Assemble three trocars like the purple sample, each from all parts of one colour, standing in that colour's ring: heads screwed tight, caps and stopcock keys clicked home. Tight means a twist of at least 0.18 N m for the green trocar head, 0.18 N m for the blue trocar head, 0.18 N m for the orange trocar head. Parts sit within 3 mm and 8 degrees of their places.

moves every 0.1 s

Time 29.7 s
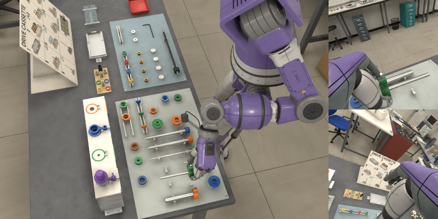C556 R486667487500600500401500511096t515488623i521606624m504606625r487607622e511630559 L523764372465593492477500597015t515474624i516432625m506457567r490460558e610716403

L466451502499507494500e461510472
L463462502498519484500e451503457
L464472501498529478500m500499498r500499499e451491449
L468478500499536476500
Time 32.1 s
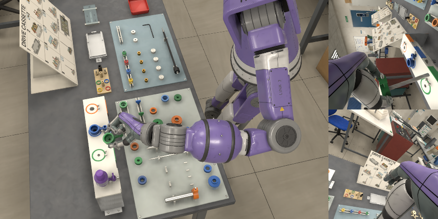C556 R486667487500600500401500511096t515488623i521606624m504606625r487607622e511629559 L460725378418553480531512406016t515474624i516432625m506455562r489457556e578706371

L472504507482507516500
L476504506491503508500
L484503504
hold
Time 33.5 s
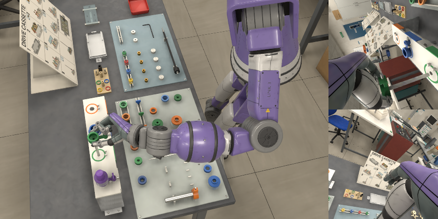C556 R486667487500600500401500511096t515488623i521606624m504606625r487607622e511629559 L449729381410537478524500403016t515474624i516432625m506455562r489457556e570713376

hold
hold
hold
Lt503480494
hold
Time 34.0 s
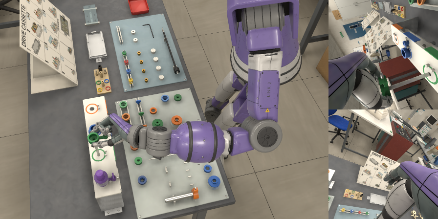C556 R486667487500600500401500511096t515488623i521606624m504606625r487607622e511629559 L449730381410537478524500403016t516474624i516432625m506455562r489457556e570713376

hold
hold
L500501499
L500504499
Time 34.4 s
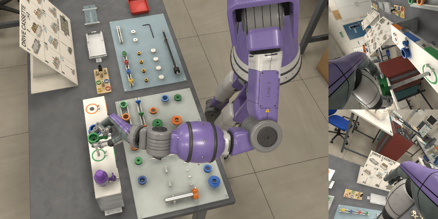C556 R486667487500600500401500511096t515488623i521606624m504606625r487607622e511629559 L449730381410537478524500403016t516474624i516432625m506455562r489457556e570713376

L500506500
hold
hold
hold
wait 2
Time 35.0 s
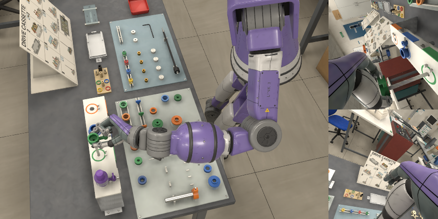C556 R486667487500600500401500511096t515488623i521606624m504606625r487607622e511629559 L449731381410537478524500403015t515474624i516432625m506455562r489457556e570713377

L501498500
L501494500
L500491500
L499490500
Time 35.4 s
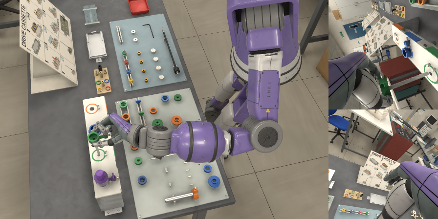C556 R486667487500600500401500511096t515488623i521606624m504606625r487607622e511629559 L450729381410537478524500403016t516474624i516432625m506455562r489457556e570712376

L500493500
hold
hold
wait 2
L499505499
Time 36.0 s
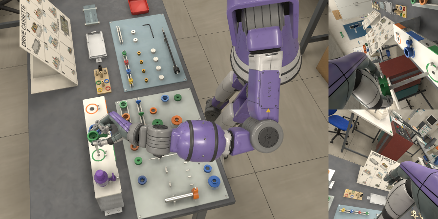C556 R486667487500600500401500511096t515488623i521606624m504606625r487607622e511629559 L450727381410537478524500403016t516474624i516432625m506455562r489457556e570712375

L499509497
L499508498
hold
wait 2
Lt501481495i502520494
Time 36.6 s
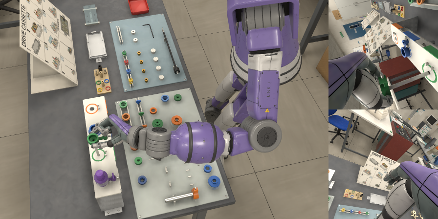C556 R486667487500600500401500511096t515488623i521606624m504606625r487607622e511629559 L449730380410537478524500403016t516474624i516432625m506455562r489457556e569713376

hold
hold
L501500500
hold
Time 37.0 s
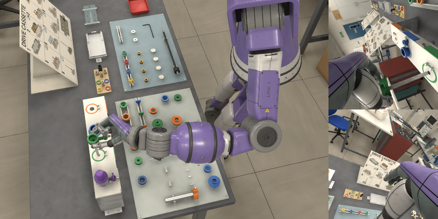C556 R486667487500600500401500511096t515488623i521606624m504606625r487607622e511629559 L449730380410537478524500403016t516474624i515432625m506455562r489457556e570713376

L501503499
L501506499
hold
hold
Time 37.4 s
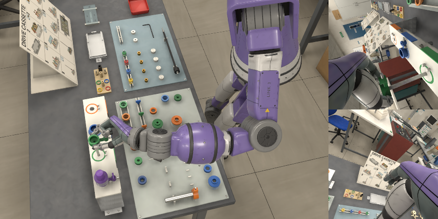C556 R486667487500600500401500511096t515488623i521606624m504606625r487607622e511629559 L450731380410537478524500403016t516474624i515432625m506455562r489457556e570714377

hold
hold
hold
L499512501499501499500
L499525502498502499500
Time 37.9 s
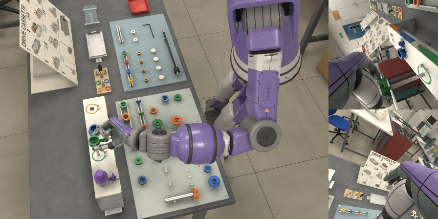C556 R486667487500600500401500511096t515488623i521606624m504606625r487607622e511629559 L449734380410538478523499403016t516474624i515432625m506455562r489457556e569714377

L499535502498501499500
L500537501t500480495
L500535501e496510512
L500529500e495507510
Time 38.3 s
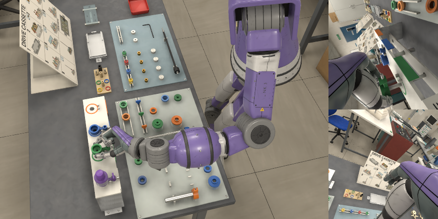C556 R486667487500600500401500511096t515488623i521606624m504606625r487607622e511629559 L449749381410538478523498403016t515474625i515432625m506455562r489457556e568719383

L500522499e496506508
L500516500e496505507
L501510500e498503504
Le499501501
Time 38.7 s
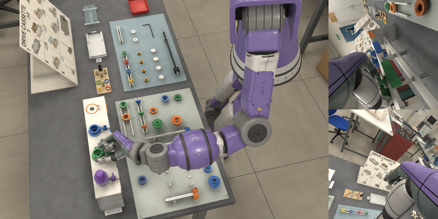C556 R486667487500600500401500511096t515488623i521606624m504606625r487607622e511629559 L449754381410538478523498403016t515474625i515432625m506455562r489457556e566721386

hold
hold
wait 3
Lt501490498i502510498
Lt501500500i500501500
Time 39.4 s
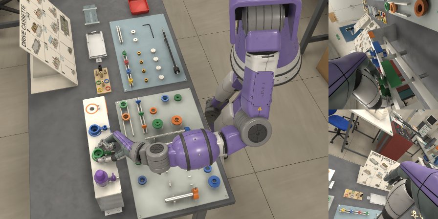C556 R486667487500600500401500511096t515488623i521606624m504606625r487607622e511629559 L449754381410538478523498403016t515474625i515432625m506455562r489457556e566721386

Lt500501500i500499500
Lt500501500i500499500
Lt499502500i500498500
Lt500502500i500498500
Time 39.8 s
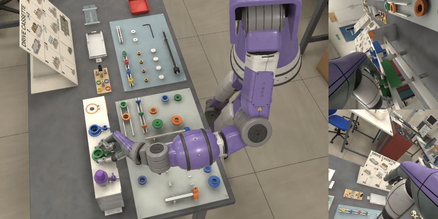C556 R486667487500600500401500511096t515488623i521606624m504606625r487607622e511629559 L449754381410538478523498403020t515477625i515429626m506455562r489457556e566721386

Lt500505500i500495500m500501504r500501504
Lt500504500i500497500m500502507r500501505
Lt500502500i500499500m500501508r500501505
Lm500500506r501501505
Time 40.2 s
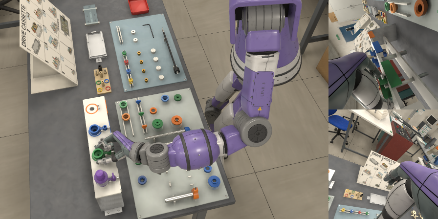C556 R486667487500600500401500511096t515488623i521606624m504606625r487607622e511629559 L449754381410538478523498403025t515481625i515426626m506457569r489458561e566721386

L503494500m500500505r501501505
L510483498
L521478495504499496500r500501502
L532482492513495488500
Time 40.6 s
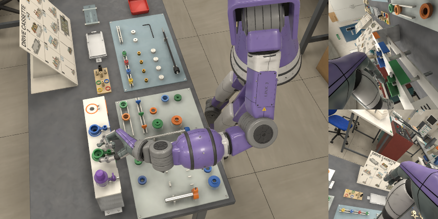C556 R486667487500600500401500511096t515488623i521606624m504606625r487607622e511629559 L453749380411540478523499403024t515481625i515426626m506457574r490460565e571718382

L536488491521490481500
L533493491527484476500
L527496492529480474500
L525498492529476473500
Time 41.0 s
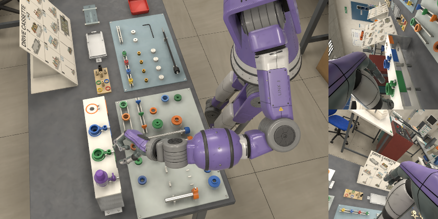C556 R486667487500600500401500511096t515488623i521606624m504606625r487607622e511629559 L468747377432571482545521413024t515481625i515426626m506457574r490460566e581707373

L524499492527473473500
L523500492524469474500
L522502493521467475500
L523503492518464476500
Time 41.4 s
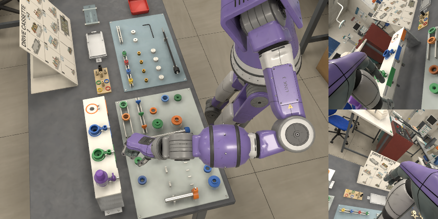C556 R486667487500600500401500511096t515488623i521606624m504606625r487607622e511629559 L479748374469595490583522448024t515481625i515426626m506457574r490460566e585696366

L523504491514462478500e507509508
L523506491510460479500e506516512
L524506491507458481500
L526507491504456483500
